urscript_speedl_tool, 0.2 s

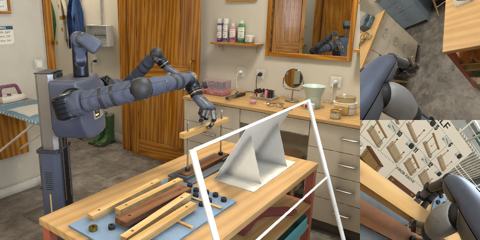R 118 479 1684, -9 99 -10, 77 0 -64, 22, tips 14 28 124, 23 65 125, 6 65 125, -10 43 56, -22 42 51. L -32 409 2193, 0 100 0, -99 0 14, 96, tips 15 12 123, 21 -106 124, 4 -106 125, -13 -107 122, -28 -104 102. Base. Camera 687, 0 26 97, 100 0 0

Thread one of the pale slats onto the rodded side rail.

speedl(in_tool([0.010, 0.000, 0.063, 0.00, 0.00, 0.00]), a=5) # right
rq_move(235) # right
set_thumb([0.000, 0.000, 0.000]) # right
set_index([0.000, 0.000, 0.000]) # right
set_middle([0.000, 0.000, 0.000]) # right
set_ring([0.000, 0.000, 0.000]) # right
set_little([0.000, 0.000, 0.000]) # right
speedl(in_tool([0.000, 0.000, 0.000, 0.00, 0.00, 0.00]), a=5) # left
rq_move(0) # left
set_thumb([0.000, 0.000, 0.000]) # left
set_index([0.000, 0.000, 0.000]) # left
set_middle([0.000, 0.000, 0.000]) # left
set_ring([0.000, 0.000, 0.000]) # left
set_little([0.000, 0.000, 0.000]) # left
set_base([0.000, 0.000, 0.00])
